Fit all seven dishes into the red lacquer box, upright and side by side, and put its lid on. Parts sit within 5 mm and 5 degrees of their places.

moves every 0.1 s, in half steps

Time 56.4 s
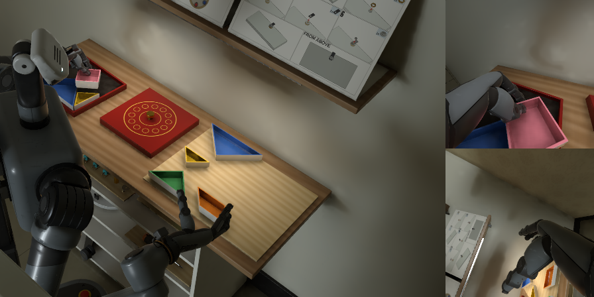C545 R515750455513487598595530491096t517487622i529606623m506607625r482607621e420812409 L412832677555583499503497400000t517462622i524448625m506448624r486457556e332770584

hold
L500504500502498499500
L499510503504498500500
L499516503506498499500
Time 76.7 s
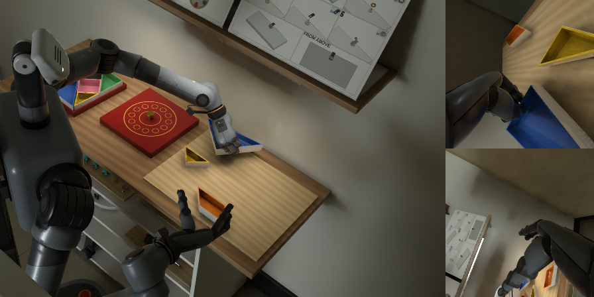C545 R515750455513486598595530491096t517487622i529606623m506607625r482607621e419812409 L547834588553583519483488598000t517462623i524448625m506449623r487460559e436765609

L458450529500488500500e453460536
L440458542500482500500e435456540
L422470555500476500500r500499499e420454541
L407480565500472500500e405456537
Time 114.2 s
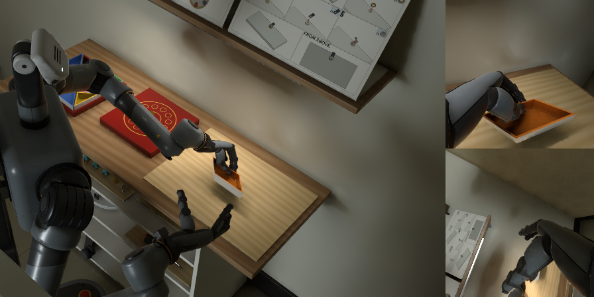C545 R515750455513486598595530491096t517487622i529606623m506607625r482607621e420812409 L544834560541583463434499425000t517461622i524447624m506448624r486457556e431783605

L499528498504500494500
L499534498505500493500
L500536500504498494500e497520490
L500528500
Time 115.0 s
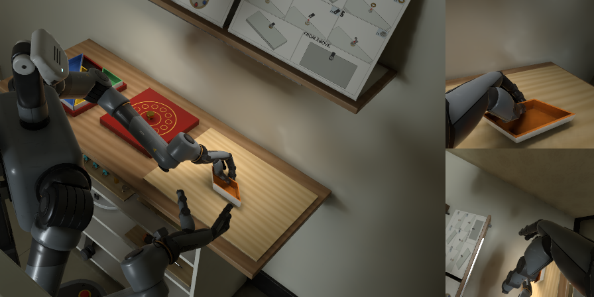C545 R514750455513486598595530491096t517487622i529606623m506607625r482607621e420812409 L545844559547582466435506424000t517461622i524447624m506448624r486457556e429789601

hold
hold
L500502500t503481492i499511495m500509495
L500498500t500499500i500501500m500501500
L500498500t500501500i500499500m500499500
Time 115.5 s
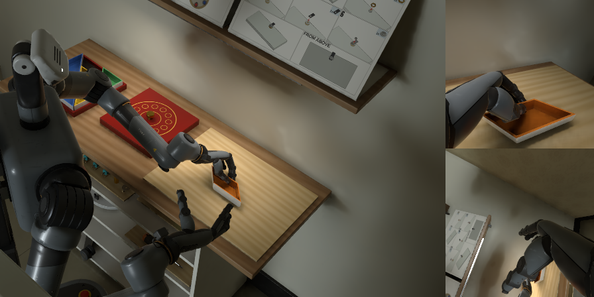C545 R515750455513486598595530491096t517487622i529606623m506607625r482607621e420812409 L545843559546582466435506424000t517462623i524446625m506447625r486457556e429789602

L500498500t500501500i500499500m500499500
Lt500501499i500498499m500498499
Lt500502499i500498499m500498499
L500498500t500509500i501489500m500490500r500501504
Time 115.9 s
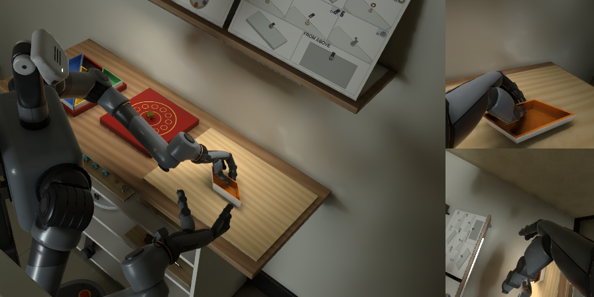C545 R515750455513486598595530491096t517487622i529606623m506607625r482607621e420812409 L545843559546582466435505424004t517465622i524444624m506444624r486457557e429789602

L500494500t500509501i501491501r500501505
L500482500t500505501r500501505
L500472500499500503500i500498500r500501505
L498466501498500505500r500501505
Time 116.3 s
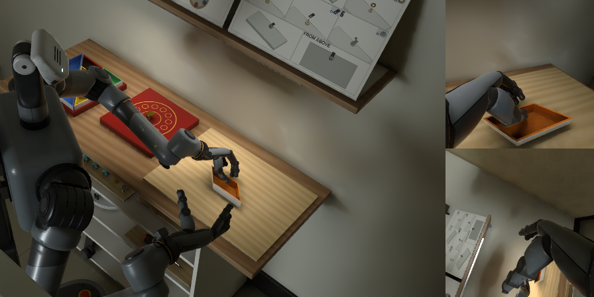C545 R515750455513486598595530491096t517487622i529606623m506607625r482607621e420812409 L545839559545582465435504424020t517472623i525435625m506436624r487459564e430788603

L498468501496500506500r500501504e506474513
L500476500496500506500
L500484500496502506500
L500494500
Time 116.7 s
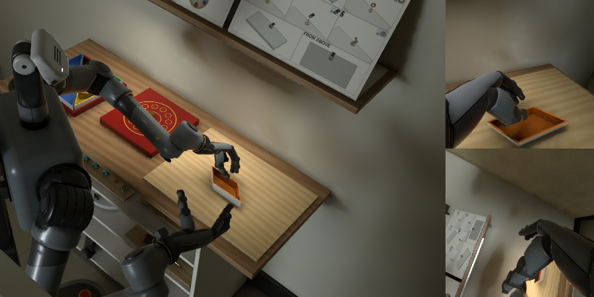C545 R515750455513486598595530491096t517487622i529606623m506607625r482607621e420812409 L544835559542583463434499425020t517471623i525435625m506435624r487460566e431783605

L502500499499500503500
hold
L500502500
hold
hold
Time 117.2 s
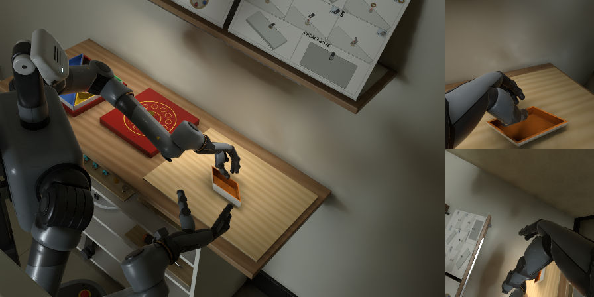C545 R515750455513486598595530491096t517487622i529606623m506607625r482607621e420812409 L545835559541583463434498425020t517471623i525435625m506435624r487460566e431783605

L500504500
L500510500
L500520500
L500528500
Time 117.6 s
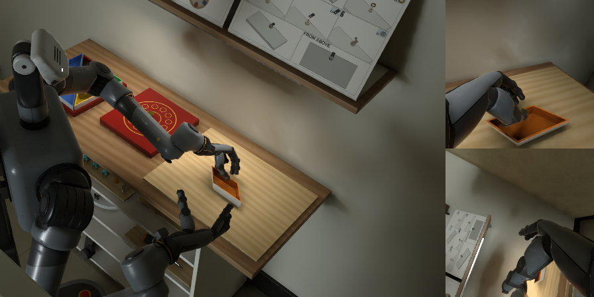C545 R515750455513486598595530491096t517487622i529606623m506607625r482607621e420812409 L545837559541583463434499425020t517471623i525435625m506435624r487460566e431784604

L500532500
L500532500
L499524498
L500514500
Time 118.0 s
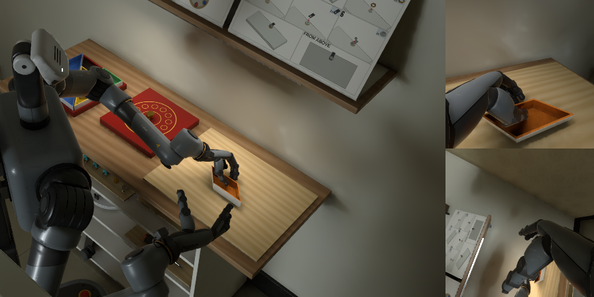C545 R515750455513487598595530491096t517487622i529606623m506607625r482607621e420812409 L545843559541583463434499425020t517471623i525435625m506435624r487460566e431787602

L498510501
hold
Lr500500502
hold
Lt500498500i500503500m500502500
Lt500496500i500505500m500504500
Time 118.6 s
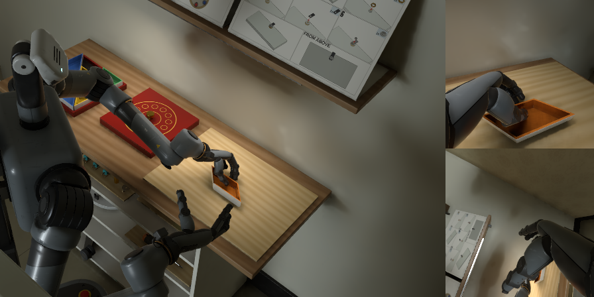C545 R514750455513486598595530491096t517487622i529606623m506607625r482607621e420812409 L545843559541584463434499425019t517471623i525435625m506436624r487460565e431787602

Lm500504500r500500501
Lt500496500i500505500m500505500
Lt500497500i500505500m500505500
Lt500497500i500505500m500505500
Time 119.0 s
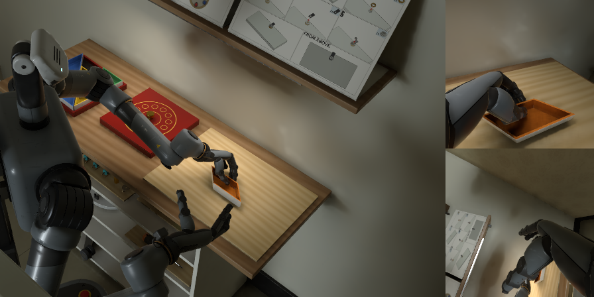C545 R514750455513486598595530491096t517487622i529606623m506607625r482607621e420812409 L545843559541584463434499425008t517466623i525442625m506442624r487460565e431787602

Lt500497500i499505500m500505500
Lt500497500i499505500m500505500
Lt500496500i500503500m500501500
Lt500496500i500500499
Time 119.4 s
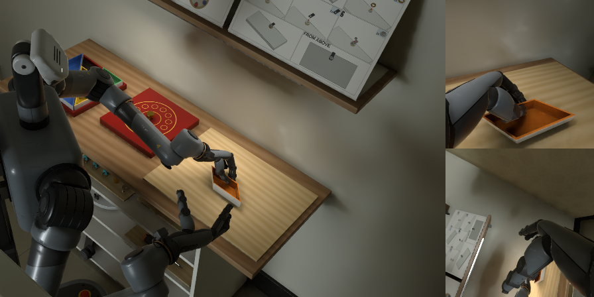C545 R515750455513486598595530491096t517487622i529606623m506607625r482607621e420812409 L545843559541584463434499425001t517464623i524446625m506446625r487460565e431787602

Lt501493498i500506498m500505498
Lt503479491i499514495m500513494r500500499
Lt505466481i498521490m500519489r500500497
Lt506463479i498522489m500519488
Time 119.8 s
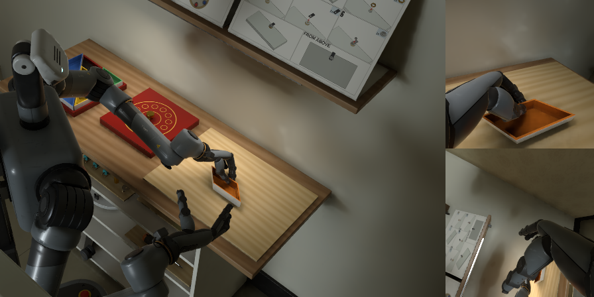C545 R515750455513486598595530491096t517487622i529606623m506607625r482607621e420812409 L545844559541584463434499425000t517462623i524448625m506448624r487460564e431787602

Lt506462478i498522489m500519488r500500497
L497500499t506463479r500500497
L497492499e503490505
L498478501r500500497
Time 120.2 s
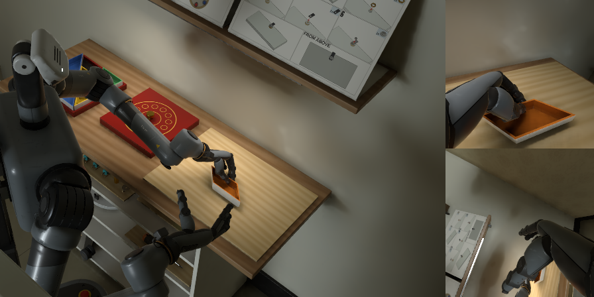C545 R515750455513486598595530491096t517487622i529606623m506607625r482607621e420812409 L545843559541583463434499425000t516461623i524448625m506448624r487460560e431787602

L501462502t505468484i498519491m500516491
L500452500500496500500t504473488i499516493m500514493r500499498
L496450500500488500500t505471486i499518492m500515492
L494458501500480500500t505468483i498520491m500517490r500499499
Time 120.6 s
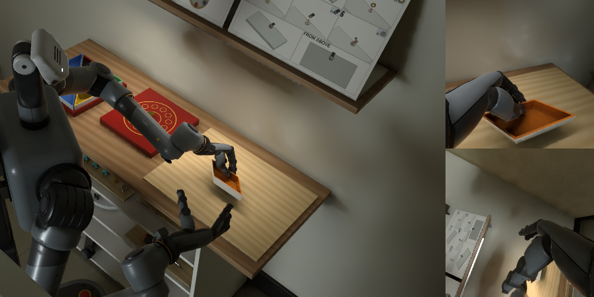C545 R515750455513486598595530491096t517487622i529606623m506607625r482607621e420812409 L544834559542583465437499422000t516462623i524448625m506448625r487459558e431784604

L493468499500470500500t506464480i498521490m500518489r500499499e514498491
L490480498500460500500t507462478i498522488m500519488r500499499e522508481
L488488497500454500500r500499499e526518470
L488496497498450501500e528524462
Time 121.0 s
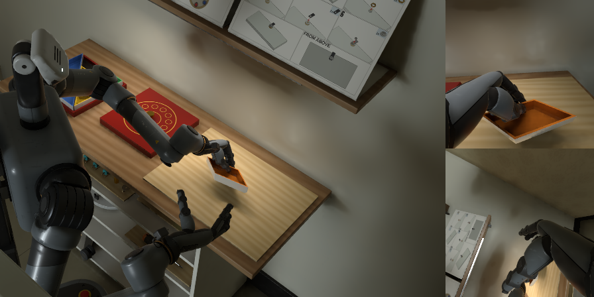C545 R515750455513486598595530491096t517487622i529606623m506607625r482607621e420812409 L542829560550583477461499408000t516461623i524448625m506448625r486458556e435786600

L488500499498448501500e532524456
L488504499500452500500
L490508498500458500500
L493512499500468500500
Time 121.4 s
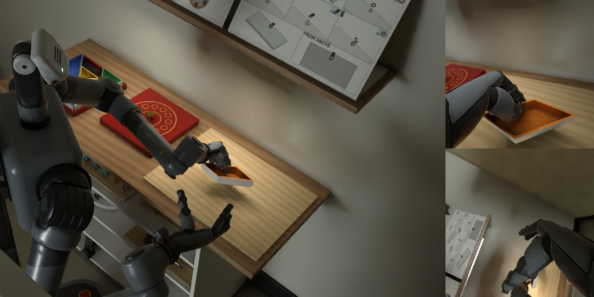C545 R515750455513487598595530491096t517487622i529606623m506607625r482607621e420812409 L540830560555583495495497400000t516461623i524448625m506448625r486457556e441791591

L496512500500476500500
L497510499
L499508498500496500500
hold
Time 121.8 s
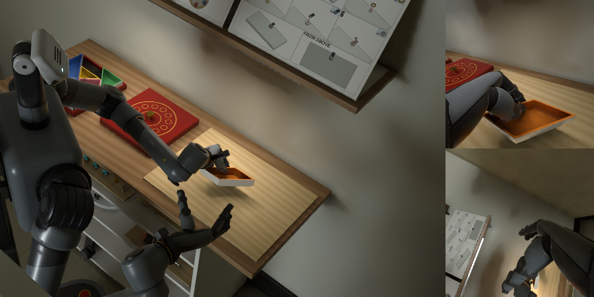C545 R515750455513487598595530491096t517487622i529606623m506607625r482607621e420812409 L540832560555583501506498400000t516461623i524448625m506448625r486457556e442793587

hold
hold
L500504500502498499500
L498510501
L500520500506498499500
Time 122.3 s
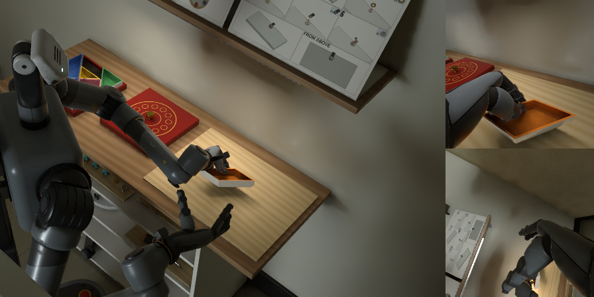C545 R515750455513486598595530491096t517487622i529606623m506607625r482607621e420812409 L540834560556583503507498400000t516461623i524448625m506448625r486457556e442793587

L501530502508498498500e505502491
L500536500508498498500
L500534500507498497500
L499528498
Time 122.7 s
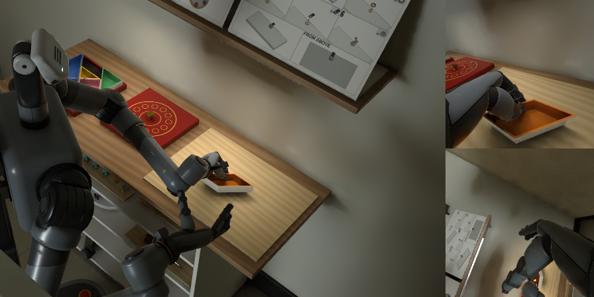C545 R515750455513487598595530491096t517487622i529606623m506607625r482607621e420812409 L540841561557582509509504400000t516461623i524448625m506448625r486457556e443795584

L498522501502500499500e495514489
L500514500e492516488
L500508500e493514490
Le496508495
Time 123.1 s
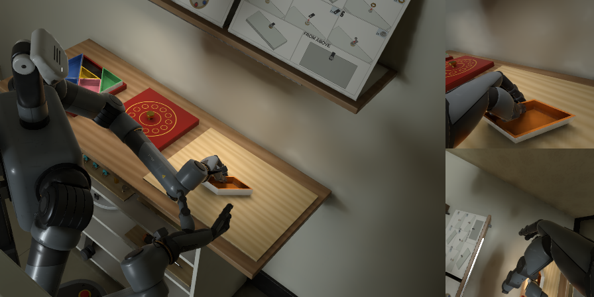C545 R514750455513486598595530491096t517487622i529606623m506607625r482607621e420812409 L540844561557582510509506401000t517461623i524448625m506448624r486457556e442797582

L500506500
hold
hold
L500502500t503480492i499512495m500510495
L500498500t499500500i500501500m500501500
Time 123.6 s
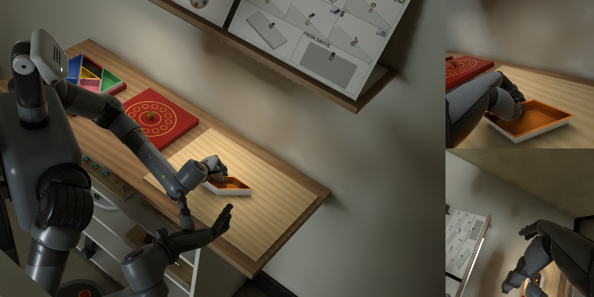C545 R515750455513486598595530491096t517487622i529606623m506607625r482607621e420812409 L540844561557582510509505401000t517462623i524447625m506448625r486457556e442798582

L500498500t500501500i500499500m500499500
L500498500t500501500i500499500m500499500
Lt500501499i500498499m500498499
Lt500502499i500498499m500498499
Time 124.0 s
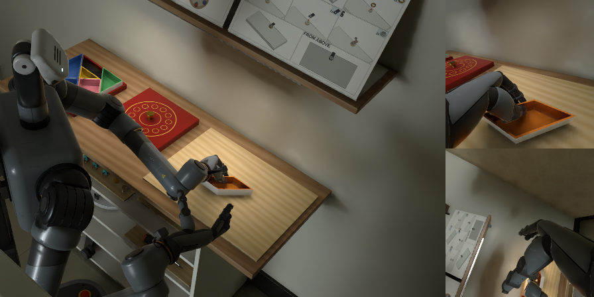C545 R515750455513486598595530491096t517487622i529606623m506607625r482607621e420812409 L540843561557582509509505401003t516464623i524445625m506445624r486457556e442798582

L500498500t500508499i501487500m500490499r500501504
L500494500t500509500i501490500m500490500r500501505
L500482500t500505501r500500506
L500472500498500501500r500501505
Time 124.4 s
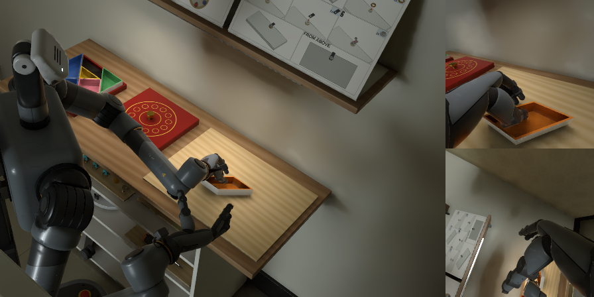C545 R515750455513486598595530491096t517487622i529606623m506607625r482607621e420812409 L540841561557582509509505401020t516472623i525435625m506435624r487458562e442797582

L498466501496502502500r500501505
L498468501493502503500
L500476500492502502500r500501502
L500486500492502502500
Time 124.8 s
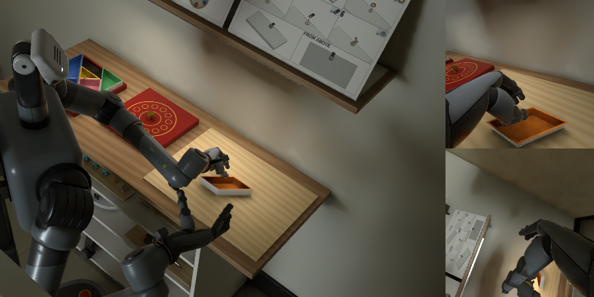C545 R515750455513486598595530491096t517487622i529606623m506607625r482607621e420812409 L540835560556583504507500400020t516472623i525435624m506435624r487460566e441796584

hold
L500502500496500502500
hold
L500502500
hold
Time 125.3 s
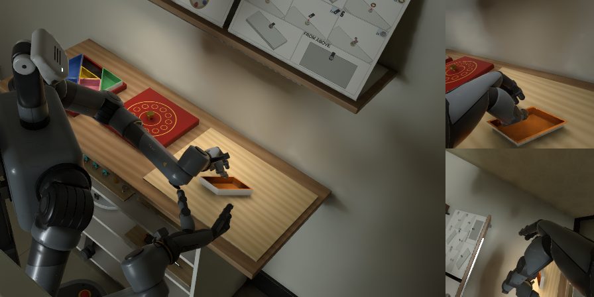C545 R515750455513486598595530491096t517487622i529606623m506607625r482607621e420812409 L540835560555583502507498400020t516472623i525435624m506435624r487460566e441796585

hold
L500504500
L500510500
L500520500500502500500
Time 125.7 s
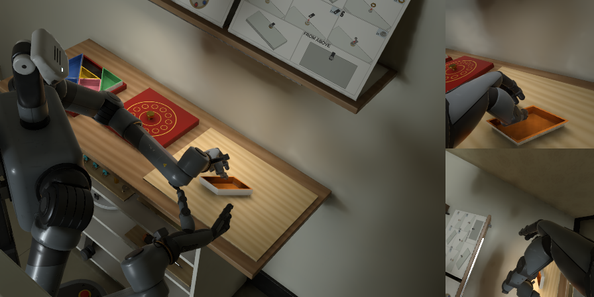C545 R515750455513486598595530491096t517487622i529606623m506607625r482607621e420812409 L540837560555583502507498400020t516472623i525435624m506435624r487460566e441797584

L500528500e498502501
L500532500e499502498
L501530502
L500524500
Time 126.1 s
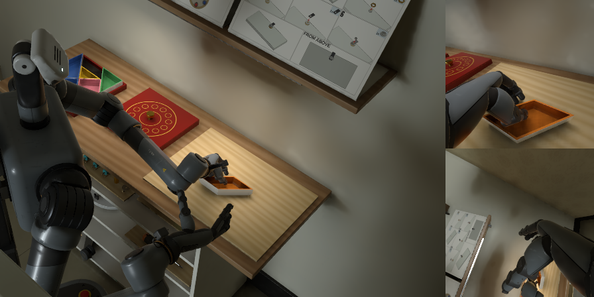C545 R515750455513487598595530491096t517487622i529606623m506607625r482607621e420812409 L540843561555583502506498400020t516472623i525435624m506435624r487460566e440798584

L500516500
Lr500500501
L499510498500500500500r500500502
hold
Lr500500503
Lt500498500i500502500m500502500r500500502
Lt500495500i500504500m500504500
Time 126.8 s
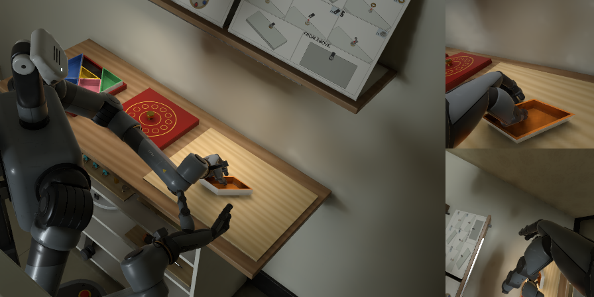C545 R514750455513486598595530491096t517487622i529606623m506607625r482607621e420812409 L540844561555584502506498400019t516471623i525435625m506435624r487460565e440798583

Li500504500m500504500
Lt500496500i500505500m500504500
Lt500496500i500505500m500504500
Lt500496500i500505500m500504500
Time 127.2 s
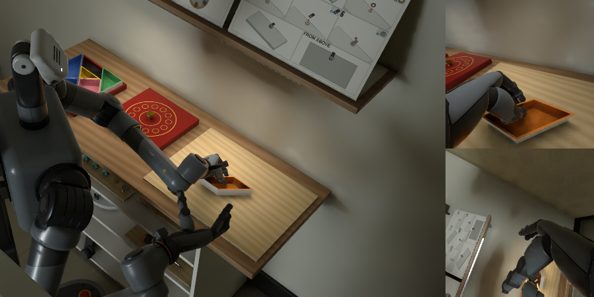C545 R514750455513486598595530491096t517487622i529606623m506607625r482607621e420812409 L540844561555584502506498400008t516466623i525441625m506441624r487460565e441798583

Lt500496500i500505500m500504500
Lt500496500i500505500m500505500
Lt500498500i500505500m500505500
Lt500499500i500501500m500500499
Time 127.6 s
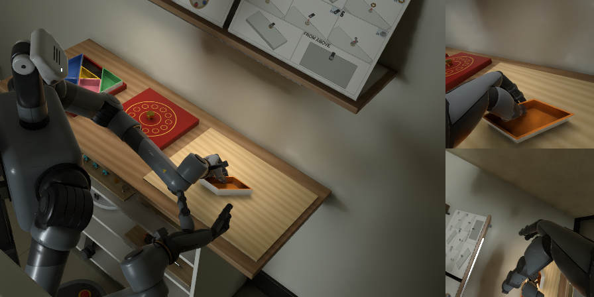C545 R514750455513486598595530491096t517487622i529606623m506607625r482607621e420812409 L540844561555584502506498400001t516463624i524446625m506445625r487460565e440798583

Lt502484494i499508496m500506496r500499500
Lt504470485i499515492m500513492r500499498
L499508498t507461477i498521489m500518490r500500497
L497502499t507462478r500500497
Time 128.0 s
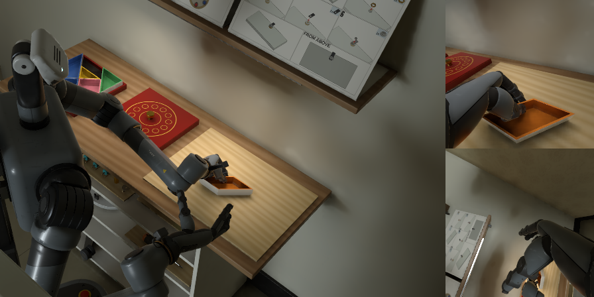C545 R515750455513486598595530491096t517487622i529606623m506607625r482607621e420812409 L540844561555584502506498400000t516460623i524447624m506447623r487459563e440798583

L497494499
L500478500t506464479r500500497
L500462500t505469484i499517492m500514492r500500497
L500454500500506500500t505474488i499515494m500512494
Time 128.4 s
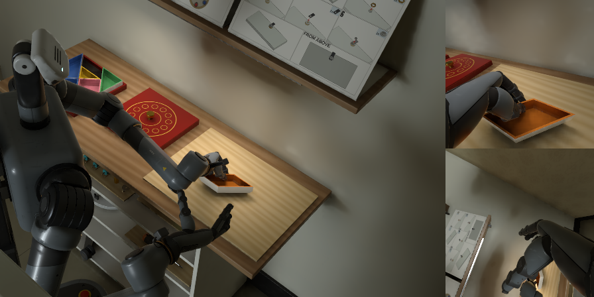C545 R515750455513486598595530491096t517487622i529606623m506607625r482607621e420812409 L540840560555583502506498400000t516460623i524446624m506446624r487459560e440797584

L501452502500512500500t505472486i499516493m500513493r500499497e500480524
L504456503500520500500t506468484i499518492m500514492
L507466501500528500500t506465480i498520490m500516490
L509480500500538500500t507463479i498521489m500517490r500499499
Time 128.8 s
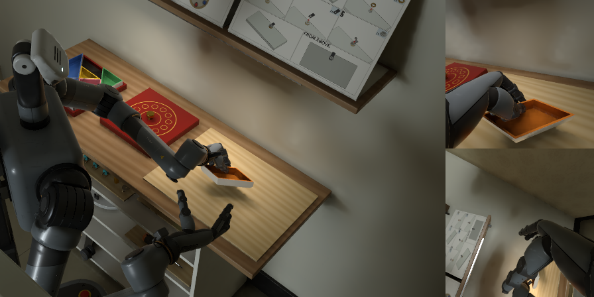C545 R515750455513486598595530491096t517487622i529606623m506607625r482607621e420812409 L541831560555584494491498400000t516460623i524446625m506446624r487458557e439793590

L510488502499546498500
L510496502499550498500e469474550
L512500501500552500500e472470544
L513504500498548501500e477474535
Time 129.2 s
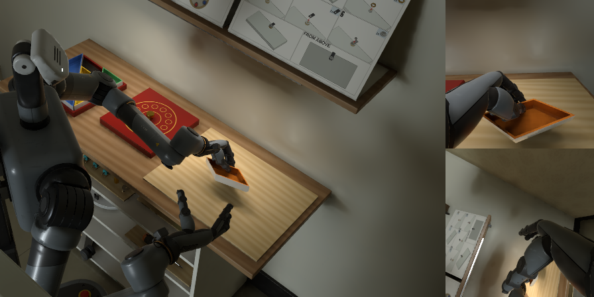C545 R515750455513486598595530491096t517487622i529606623m506607625r482607621e420812409 L543830560549583475457499410000t516460623i524447624m506447623r486457556e433788600

L511506499498542501500e482480527
L507508501500532500500e486486518
L505508502499522498500e490490511
L502510499497512499500
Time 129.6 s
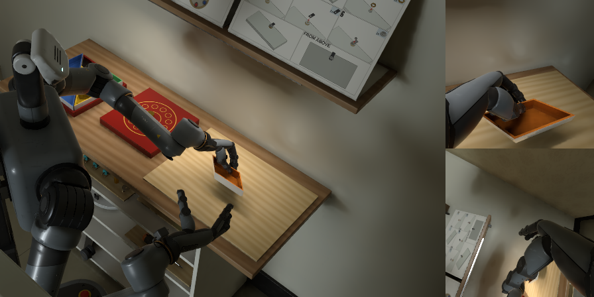C545 R515750455513486598595530491096t517487622i529606623m506607625r482607621e420812409 L545831559542583463436498423000t516460623i524447624m506446623r486457556e430785604

L500508500
L500504500500502500500
L500502500
hold
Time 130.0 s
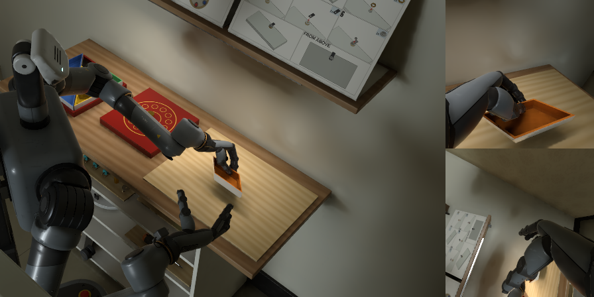C545 R515750455513486598595530491096t517487622i529606623m506607625r482607621e420812409 L545833559541583462434498425000t516460623i524447624m506446623r486457556e430785604

hold
L500504500
L500510500
L499520498501498497500
